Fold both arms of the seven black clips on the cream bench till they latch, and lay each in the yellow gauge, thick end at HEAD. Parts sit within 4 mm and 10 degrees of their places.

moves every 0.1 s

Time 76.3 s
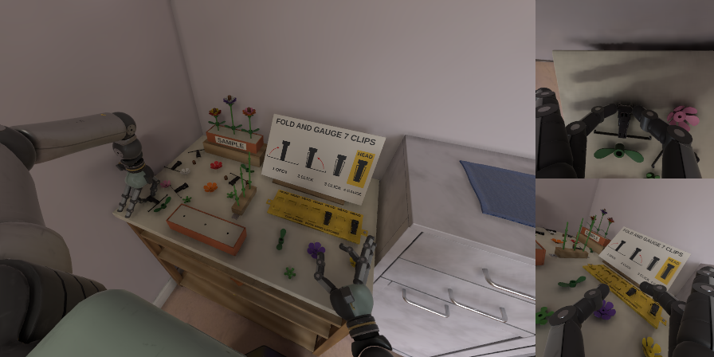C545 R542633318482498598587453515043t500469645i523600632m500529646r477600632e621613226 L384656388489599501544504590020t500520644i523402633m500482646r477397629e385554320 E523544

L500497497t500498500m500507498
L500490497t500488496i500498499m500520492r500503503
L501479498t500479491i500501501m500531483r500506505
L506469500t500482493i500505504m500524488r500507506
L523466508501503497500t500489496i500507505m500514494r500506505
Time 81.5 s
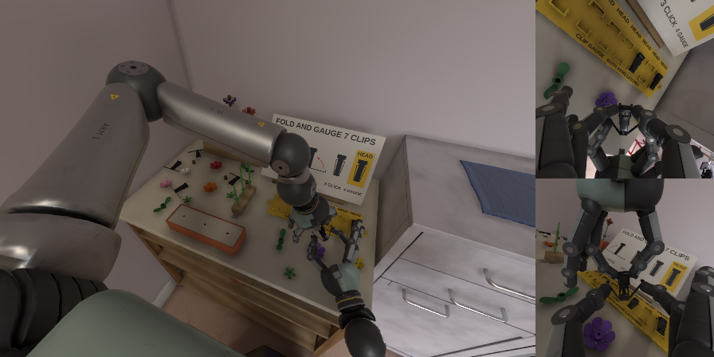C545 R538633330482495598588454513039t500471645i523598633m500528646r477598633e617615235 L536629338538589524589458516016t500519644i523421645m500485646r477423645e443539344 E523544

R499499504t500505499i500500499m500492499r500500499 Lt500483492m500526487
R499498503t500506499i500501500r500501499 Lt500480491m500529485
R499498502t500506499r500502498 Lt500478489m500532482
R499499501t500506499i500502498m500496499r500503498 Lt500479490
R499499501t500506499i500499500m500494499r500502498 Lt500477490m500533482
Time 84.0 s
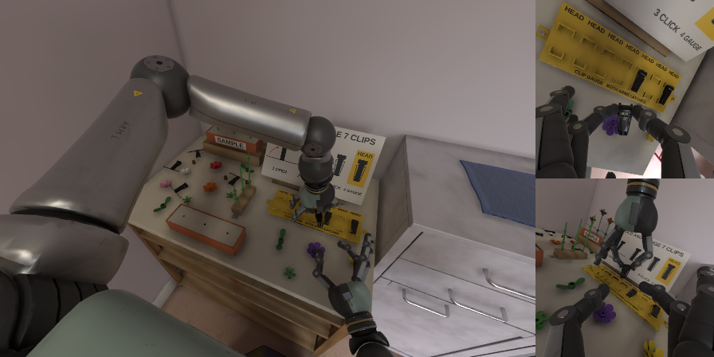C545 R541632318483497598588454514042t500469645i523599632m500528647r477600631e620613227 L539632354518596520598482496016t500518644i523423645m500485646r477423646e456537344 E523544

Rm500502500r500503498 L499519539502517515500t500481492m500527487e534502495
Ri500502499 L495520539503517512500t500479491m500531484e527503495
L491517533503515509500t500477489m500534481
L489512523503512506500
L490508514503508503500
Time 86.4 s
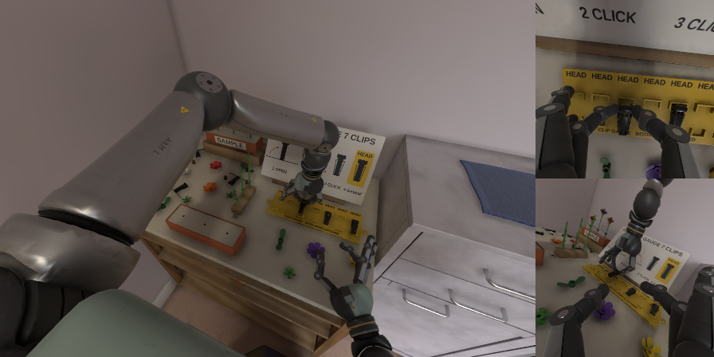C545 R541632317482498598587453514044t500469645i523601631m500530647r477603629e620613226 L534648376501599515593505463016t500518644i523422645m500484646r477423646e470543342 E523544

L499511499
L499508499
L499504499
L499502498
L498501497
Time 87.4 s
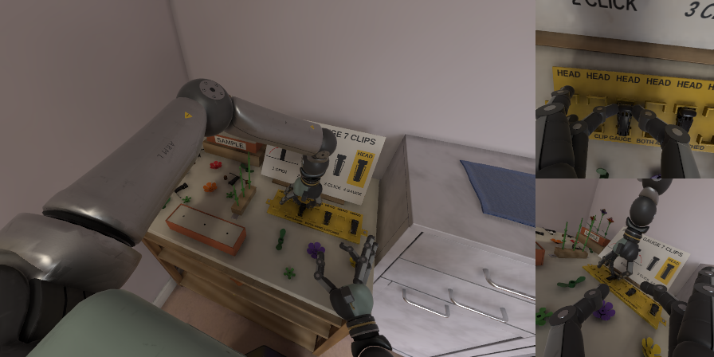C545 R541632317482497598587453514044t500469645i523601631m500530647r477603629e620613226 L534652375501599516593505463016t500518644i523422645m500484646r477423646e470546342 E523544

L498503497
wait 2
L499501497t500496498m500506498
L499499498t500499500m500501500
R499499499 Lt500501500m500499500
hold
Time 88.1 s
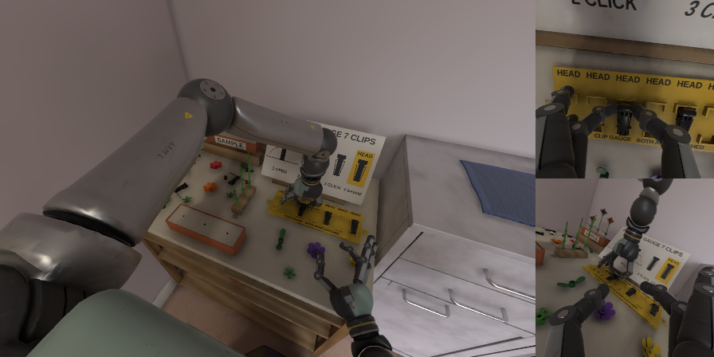C545 R541632317482497598587453514044t500469645i523601631m500530647r477603629e620613226 L533652375501599516593505463019t500519644i523422645m500483647r477423646e470545342 E523544

Lt500501500m500500499
Lt500502500m500499500
Lt500503500m500498500
Lm500498500
Li500494497m500497500r500494497
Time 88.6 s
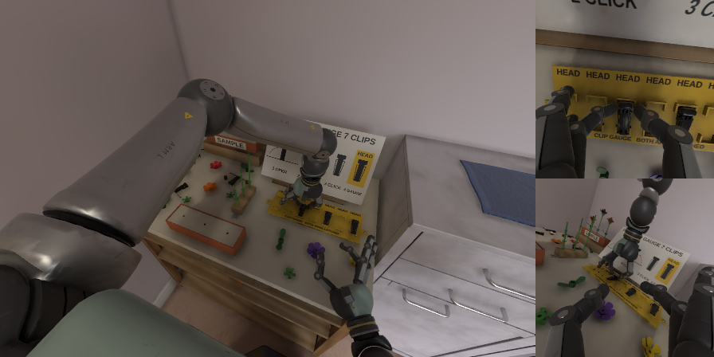C545 R541632317482497598587453514044t500469645i523601631m500530647r477603629e620613226 L534652375501599516593505463024t500522644i523422645m500481646r477423646e470546342 E523544

L500498499i500486492r500486492
L500496499i500485491r500481489
L499491499t500502500i500487491m500497500r500482488
L499479499i500487491r500488491
L498467499500498500500t500502500
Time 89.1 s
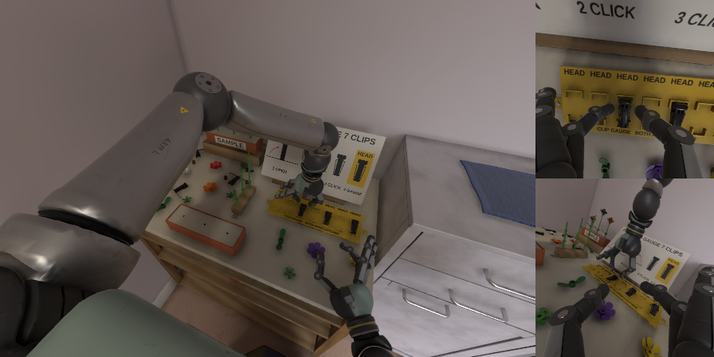C545 R541632317482498598587453514044t500469645i523601631m500530647r477603629e620613226 L534646375501599516593505463029t500524644i523402633m500477646r477402633e469543342 E523544

L489457499501489498500t500503500i500493494m500497500r500496496
L479452501501480495500
L473451503501474492500i500498498r500497498
L472456504501472491500i500498498
L472460505501470490500
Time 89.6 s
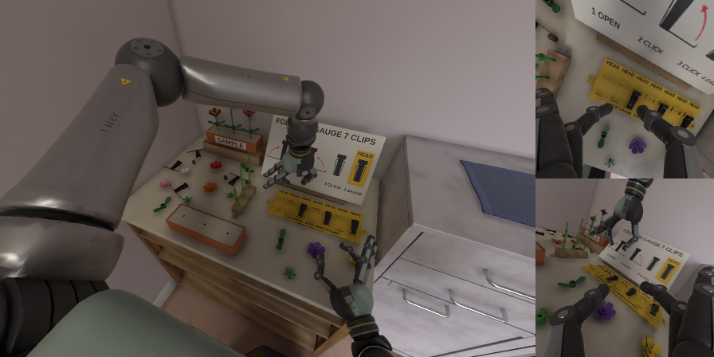C545 R542632317482497598587453514044t500469645i523601631m500530647r477603629e621613226 L522622376506598519600493505034t500526644i523401632m500475646r477401632e452531342 E523544

L472464506500470490500r500496497e461483495
L471469507500469489500e463482492
L471473507499469489500i500497498e463491493
L472477507498469488500e463499494
L472479508498469488500i500496496
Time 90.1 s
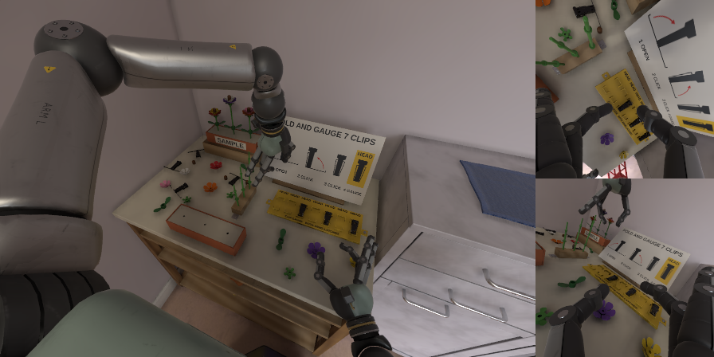C545 R542633318482497598587453514044t500469645i523601631m500530647r477603629e621613226 L507607380515596524576473559034t500526644i523400632m500475646r477399631e430525339 E523544

L471482508498468488500i500497497r500498498
L472485508497468488500
L472487509496468488500
L473488509496468487500
L473491509495469487500
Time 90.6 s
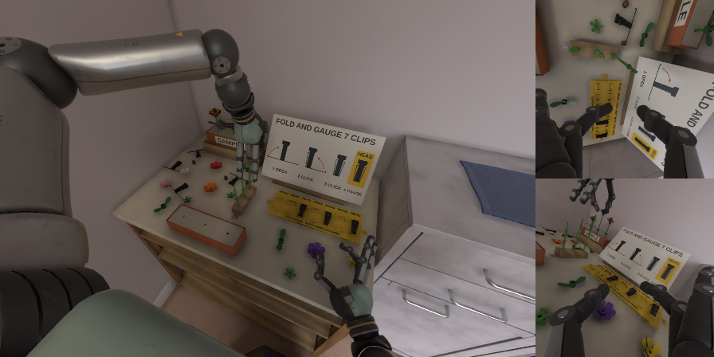C545 R542633317482498598587453514044t500469645i523601631m500530647r477603629e621613226 L492600386522593529522467592034t500526644i523398629m500475646r477399631e411529334 E523544

L473493509494469487500
L474495509494469488500e478507490
L474496509494469488500
L474497509493469488500
L474498509492469488500
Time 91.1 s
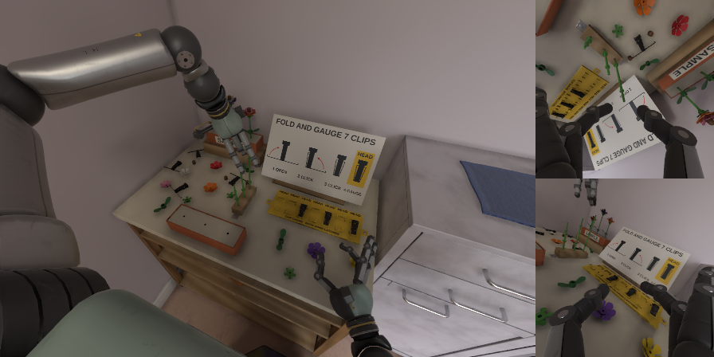C545 R542633318482498598587453514044t500469645i523601631m500530647r477603629e621613226 L478598391527591531460481590034t500526644i523398629m500475646r477399631e398535328 E523544

L475500509492470488500
L476501509492470488500
L475502509491469488500
L475504509491469489500
L476505509491470489500
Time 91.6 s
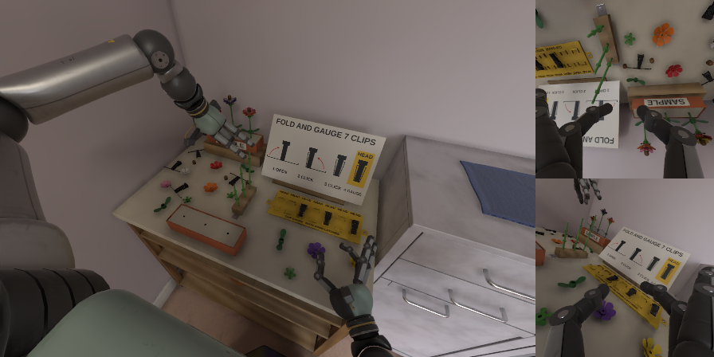C545 R542633318482498598587453514044t500469645i523601631m500530647r477603629e621613226 L465599397530590532416508554034t500526644i523398629m500475646r477399631e391541323 E523544

L477506509491470489500e493503494
L477507509490469489500e494503495
L478506508490470490500
L477508508490470491500
L477510508490469491500
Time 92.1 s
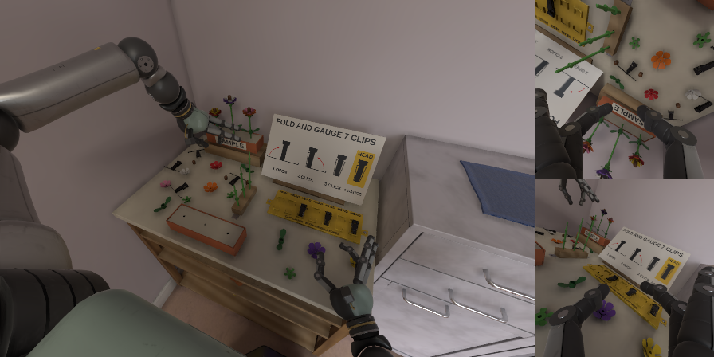C545 R542633318482498598587453514044t500469645i523601631m500530647r477603629e621613226 L452604403529590531405532497034t500527644i523398629m500475646r477399631e387543320 E523544

L478511508490469491500
L479512508489469491500
L479512508489469492500
L480513508490469493500
L481514507490469493500
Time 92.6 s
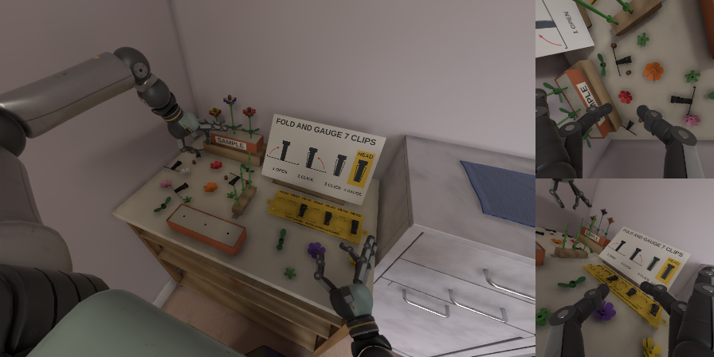C545 R542633318482498598587453514044t500469645i523601631m500530647r477603629e621613226 L440611408526592529431539439034t500527644i523398629m500475646r477399631e387547321 E523544

L481516507490469493500
L481516506490469494500e505502505
L482517506491469495500e505501505
L483518506491469496500
L484519504491471496500
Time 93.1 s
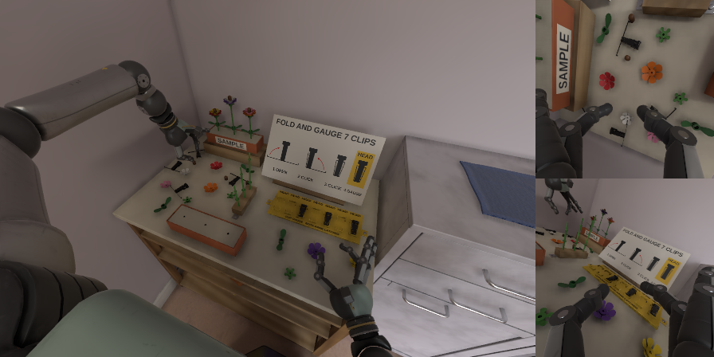C545 R542633318482498598587453514044t500469645i523601631m500530647r477603629e621613226 L430622412521595525481529406034t500527644i523398629m500475646r477399631e389549323 E523544

L490511502495482498500
L497502500499493499500
hold
hold
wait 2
L502499499
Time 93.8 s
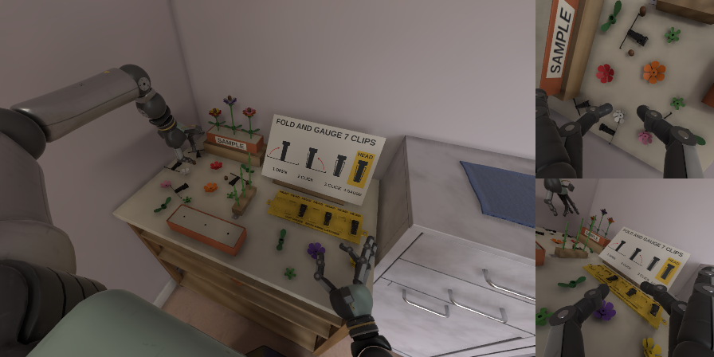C545 R542633317482498598587453514044t500469645i523601631m500530647r477603629e621613226 L428624413520595525492527404034t500527644i523398629m500475646r477399631e390550324 E523544

hold
hold
L501498499
hold
hold
L494508500496487499500
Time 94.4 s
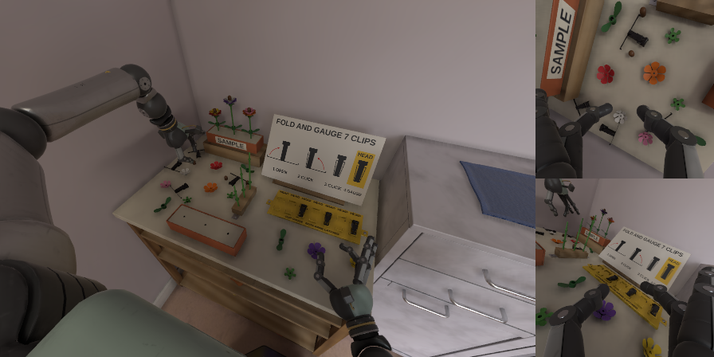C545 R542633318482498598587453514044t500469645i523601631m500530647r477603629e621613226 L428624413520595525494526404034t500527644i523398629m500475646r477399631e390550324 E523544

L488519502493473497500
L486525503492468497500
L486526502493468497500
L489528500493468497500
L491528498494469497500
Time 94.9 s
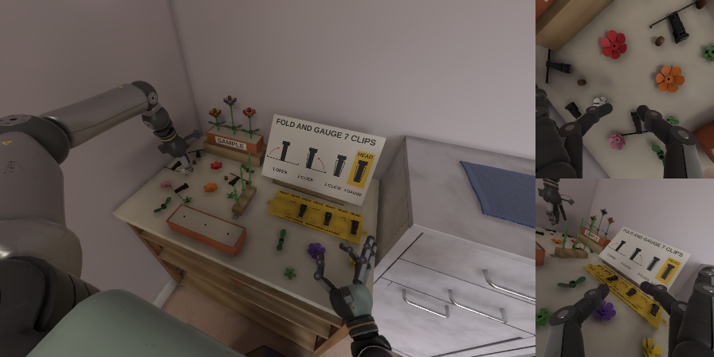C545 R542633317482498598587453514044t500469645i523601631m500530647r477603629e621613226 L421639414513597519551510415034t500527644i523398629m500475646r477399631e395555328 E523544

L494524498496475498500
L496519497497481499500
L498511497499489499500
L500505498500494499500
hold
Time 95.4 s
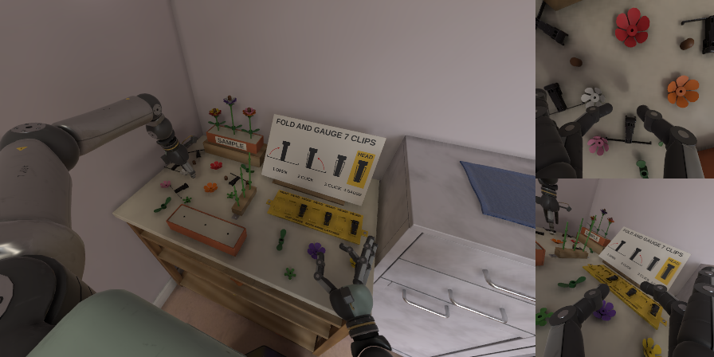C545 R542633317482498598587453514044t500469645i523601631m500530647r477603629e621613226 L420647414511598519572505431034t500527644i523398629m500475646r477399631e396560329 E523544

L501499498
L501499498500500500500
hold
hold
L496503490501500502500
L492507482502500503500
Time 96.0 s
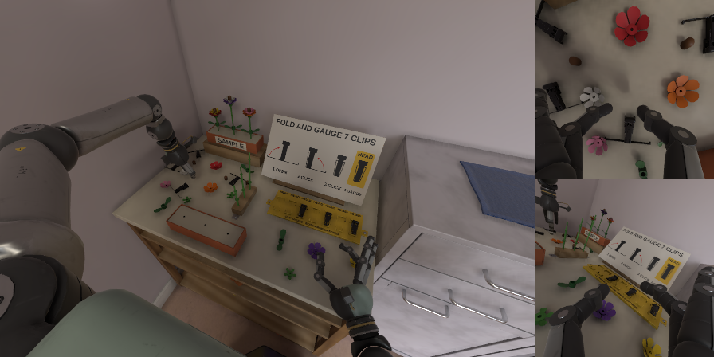C545 R542633317482498598587453514044t500469645i523601631m500530647r477603629e621613226 L419648412510598519572506431034t500527644i523398629m500475646r477399631e394560328 E523544

L490509478503499503500e479498484
L492509480503499502500t500499500m500501500r500498498e482499486
L496510488t500500501
L499512496t500494499i500502502m500510498r500500499
L501511500t500500501i500499500m500501500r500498498
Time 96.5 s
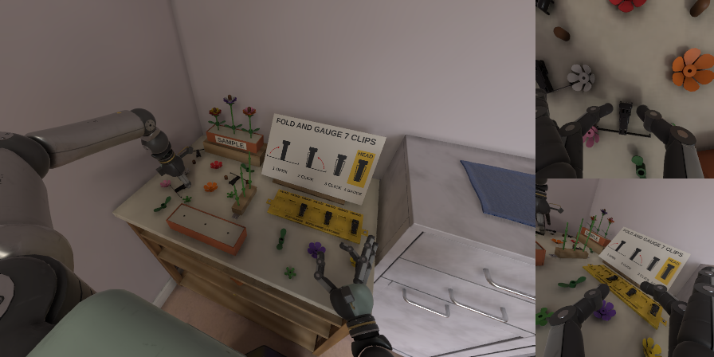C545 R542632318482498598587453514044t500469645i523601631m500530647r477603629e621613226 L416653405507597522572510432031t500526645i523398629m500477646r477400631e387560322 E523544

L501508500t500497500m500503500
L500504499t500496500m500503501
Lm500503501
L499504499500500501500t500496501m500504501
Li500499499
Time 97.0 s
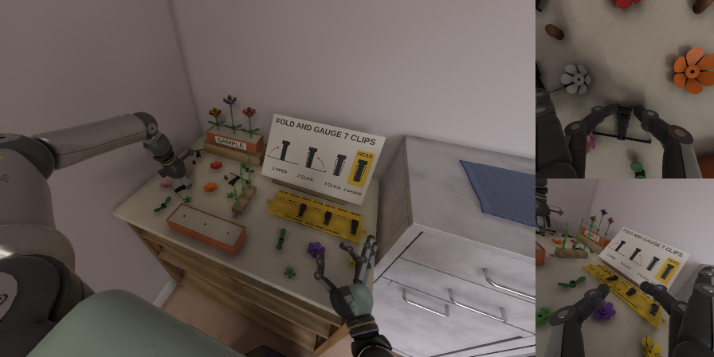C545 R542632318482497598587453514044t500469645i523601631m500530647r477603629e621613227 L416655406508597522572510431022t500522644i523399630m500482647r477400632e388561323 E523544

Lt500499500m500504499
L499504500t500493498i500501501m500513495r500499499
L500504501t500488496i500504503m500519492r500503502
L502503502i500507506r500506505
L504502502i500507506m500515494r500506505
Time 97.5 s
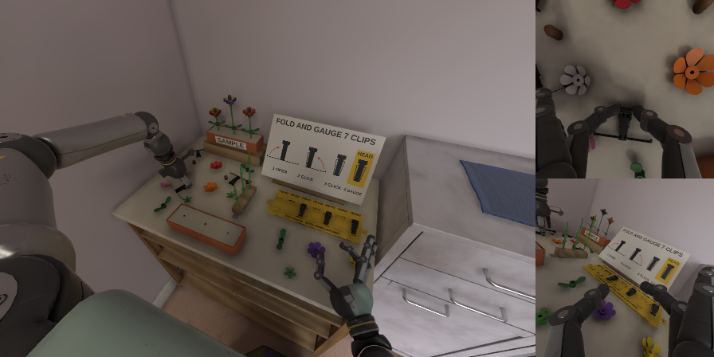C545 R542632318482497598587453514044t500469645i523601631m500530647r477603629e621613227 L416655406507597521572510431016t500520644i523402634m500486646r477405636e388561323 E523544

L506502502i500506505r500504503
L506501502t500490497i500506504r500504502
L504500501t500491497m500515494r500503502
L502495499t500492498i500503502m500515494r500503502
L501489498t500490497m500518493r500504503
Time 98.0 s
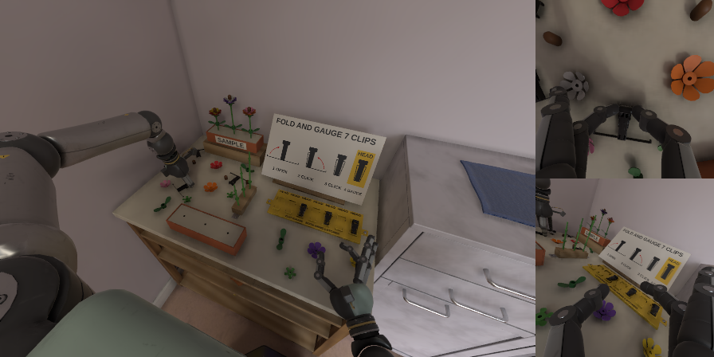C545 R542632318482498598587453514044t500469645i523601631m500530647r477603629e621613226 L418655406507597522572510431017t500519644i523414642m500485646r477410639e389561324 E523544

L500479498t500482493i500496497m500528486r500503501
L501471498501502500500t500487495i500497498m500521491r500501500
L505468505502513502500t500490496m500516493r500499499
L509468513503526503500
L512470513503531504500t500487495m500519491
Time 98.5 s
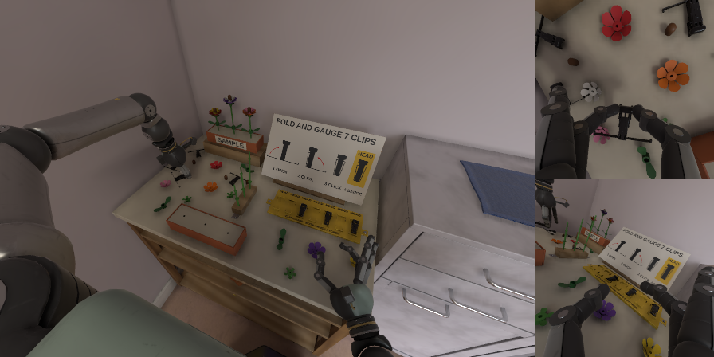C545 R542632318482497598587453514044t500469645i523601631m500530647r477603629e621613226 L420643408508597523562513423016t500520644i523414642m500486646r477416643e389557323 E523544

L515472509504532504500t500484494m500523489e507488507
L516473505505533504500t500482493m500526487e505487504
L517474502506533504500t500480491m500529484
L519475499506532504500t500478490m500532482
L519476497507532504500t500477489m500534480
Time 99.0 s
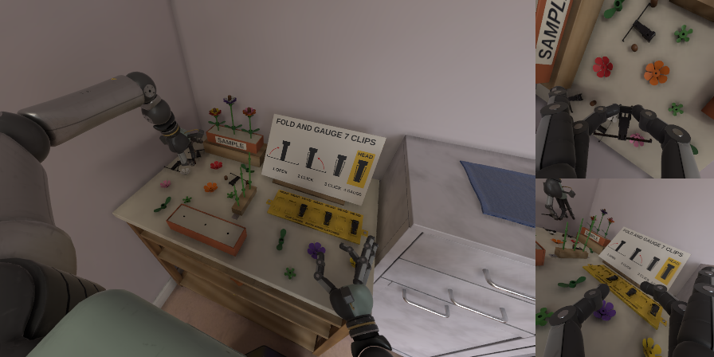C545 R542633317482498598587453514044t500469645i523601631m500530647r477603629e621613226 L429627412516595526500526403015t500519644i523413641m500486646r477416643e390552325 E523544

L520477496508532504500
L520478494508532505500
L521479492508532505500
L522480491508532505500e499491498
L522482490508531506500
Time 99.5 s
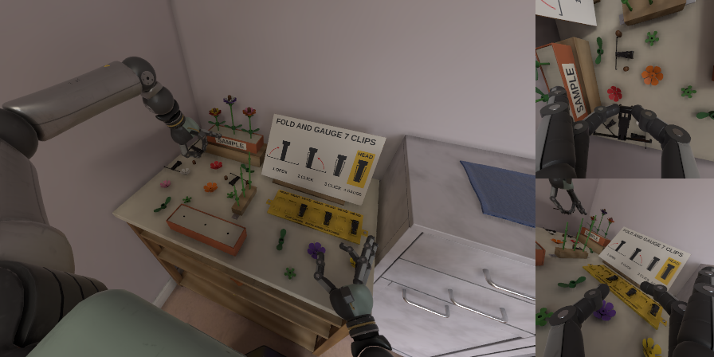C545 R542633318482498598587453514044t500469645i523601631m500530647r477603629e621613226 L440616409523593528443537426015t500518644i523413641m500486646r477416643e389548323 E523544

L523481489509531506500
L524482488509531507500
L524483487510531507500
L525485486510531507500
L525485486510531507500
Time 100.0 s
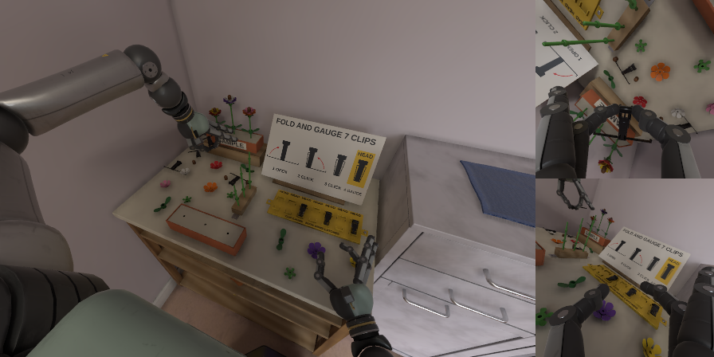C545 R542633318482498598587453514044t500469645i523601631m500530647r477603629e621613226 L453607403528591531409535477015t500518644i523413641m500486646r477416643e388545322 E523544

L526486485510531508500
L526487484511531508500e503491501
L526488483511530508500
L525489482511530509500
L526491481510530509500
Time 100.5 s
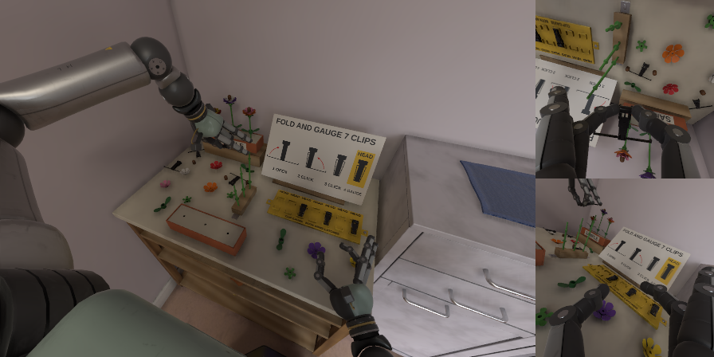C545 R542633318482498598587453514044t500469645i523601631m500530647r477603629e621613226 L466601395531590532409518537015t500518644i523413641m500486646r477416643e389542322 E523544

L526491482510528508500
L517494489506518505500
hold
Lt500480491i500499499m500531483
L499500498500500500500t500486494m500523489r500497498
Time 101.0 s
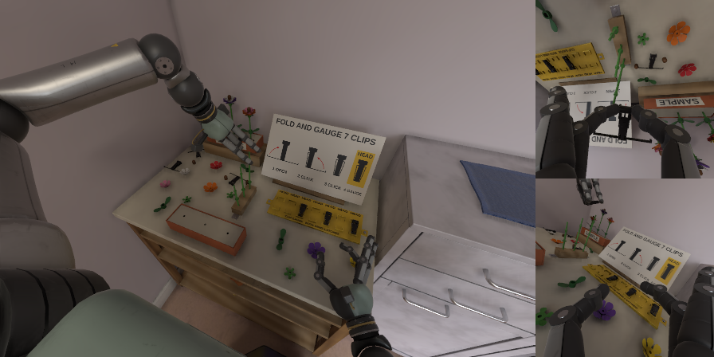C545 R542633318482498598587453514044t500469645i523601631m500530647r477603629e621613226 L473599390532589532421506561015t500519644i523413642m500486646r477416643e391541323 E523544

Lt500491497m500515494
Lr500496498
L503498498501502500500t500490497
L512497491505512504500i500495497
L522495483509523508500
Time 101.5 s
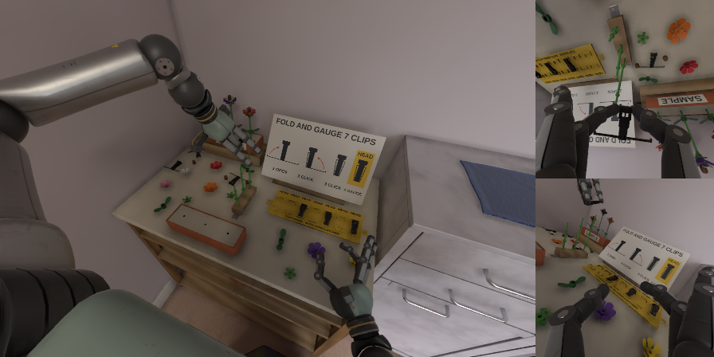C545 R542633318482498598587453514044t500469645i523601631m500530647r477603629e621613226 L475599389533589532426503568016t500520644i523416643m500486646r477413641e391541323 E523544

L528495479511529510500
L530496478512530511500t500488496m500517493e513489508
L529498478511529510500t500485494m500521490e514489508
L529499477511530510500t500483493m500524488e517490509
L529502476510530511500t500481492m500528486
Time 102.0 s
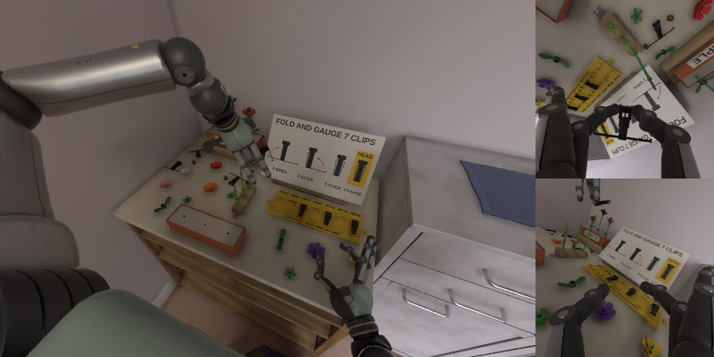C545 R542633318482498598587453514044t500469645i523601631m500530647r477603629e621613226 L491598377533588533475475593016t500519644i523412640m500486646r477412641e398536328 E523544

L530503476510529511500t500479490m500531483
L531505474511529510500t500477489m500534481
L531507474511529510500
L530510473510528511500
L531513473510528511500e533490512
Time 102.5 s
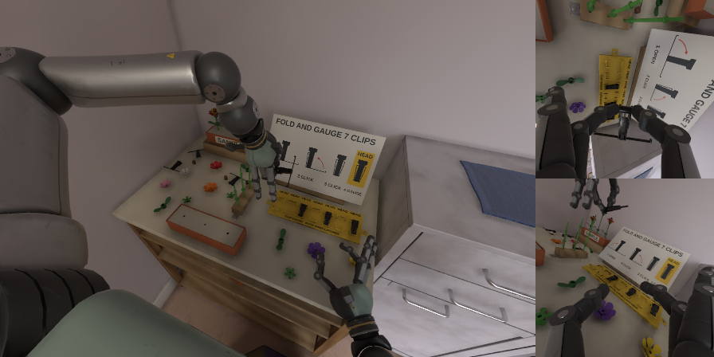C545 R542633318483498598587453514044t500469645i523601631m500530647r477603629e621613226 L507602364532589533531457585015t500518644i523412640m500486646r477412641e411532334 E523544

L532516472510529511500
L533518471509528510500
L532523470509526510500
L531526471509526510500
L531531470508525509500t500480491m500531483
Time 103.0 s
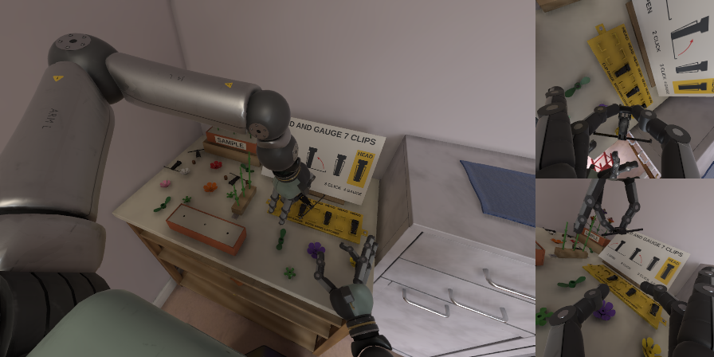C545 R542632318483498598587453514044t500469645i523601631m500530647r477603629e621613226 L524614349531590532576457548015t500518644i523412640m500486646r477412641e433530341 E523544

L530532471508523508500t500477490m500534481e549507507
L523529476506518506500t500480491m500531483
L517522482504512504500t500483493m500526487r500501500
L509513489502507502500t500484494m500524489
L504506494502504501500t500490497i500501500m500515494r500502501
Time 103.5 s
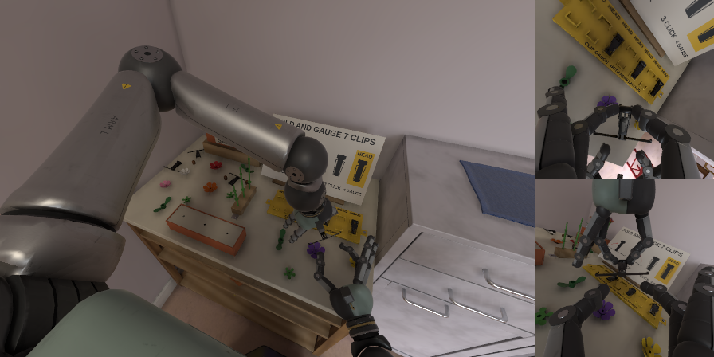C545 R541633318483497598587453514044t500469645i523601631m500530647r477603629e620613226 L536628338531590532591462519015t500519644i523412640m500485646r477413641e451534343 E523544

L500502497r500504502
L499501498r500505503
Li500497498r500504502
hold
hold
Lt500489496r500502501
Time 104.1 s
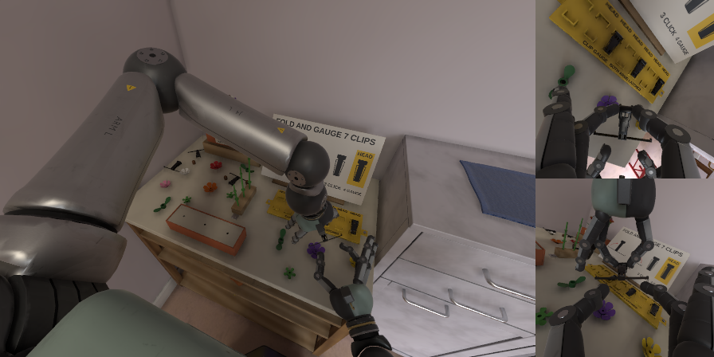C545 R541633318482497598587453514044t500469645i523601631m500530647r477603629e620613226 L536629337531589532591462518016t500519644i523415642m500485646r477419644e453534343 E523544

hold
L498499499
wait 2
L499500500
hold
R499500500500500501500t500498500m500502500
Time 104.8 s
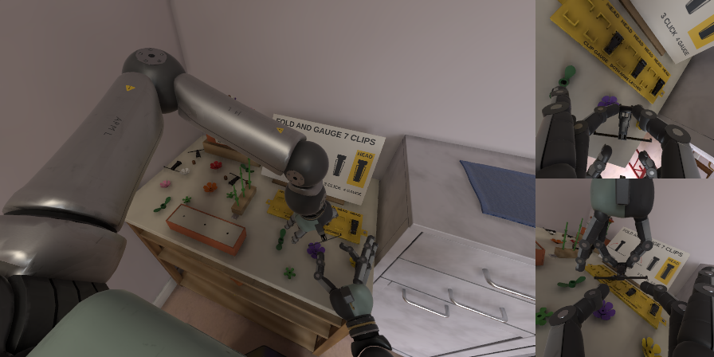C545 R542633318482497598587454514044t500469645i523601631m500530647r477603629e620613226 L536629337531589532591462518016t500519644i523415642m500485646r477420645e452534343 E523544

R496501505500499503500t500496500m500504500
R494501511501497505500
R494499514501498504500
R496498514t500499500m500501500
R496498513
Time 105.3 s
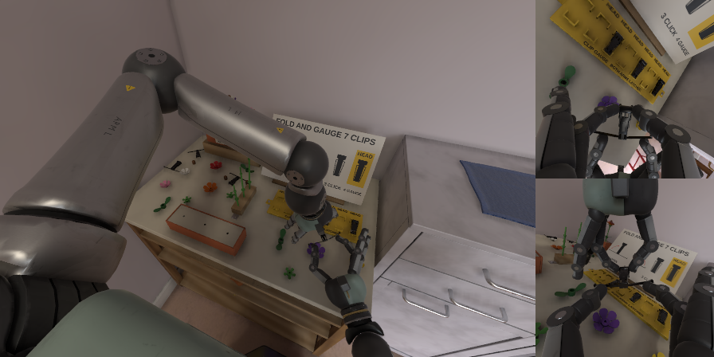C545 R539633324480496598589458516050t500465645i523601631m500534646r477603629e619614230 L536629337531589532591462518016t500519644i523415642m500485646r477420645e452534343 E523544

R497498512t500501500i500502498m500498500
R497498510t500505500m500495500
R497498509t500508500m500492500
R498499508t500502500m500496500e499498510
R498499507t500503499i500500499m500494498r500498502 Lt500486495m500519492
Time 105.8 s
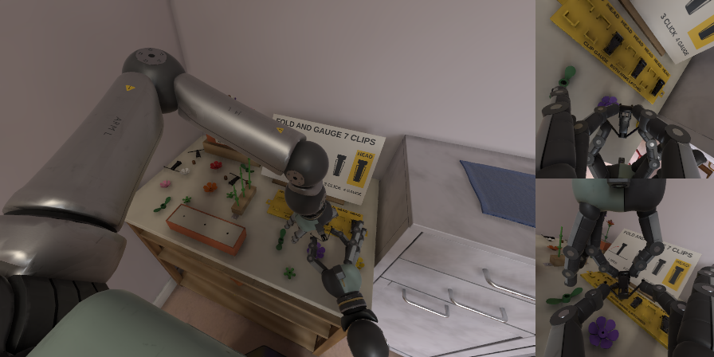C545 R538633329480496598589458516042t500469645i523600631m500529646r477603629e618614234 L536629338531589533591462518016t500519644i523415642m500485646r477420645e452534343 E523544

R498498506t500505499i500499501m500492498r500497503 Lt500484493m500522490
R498498504t500507499i500499501r500496503 Lt500482492m500526487
R498499503m500495500r500497503 Lt500480491m500529485
R499499503t500505499m500496500 Lt500478489m500532482
Rt500505499i500499500m500496500r500496503 Lt500477489m500534481
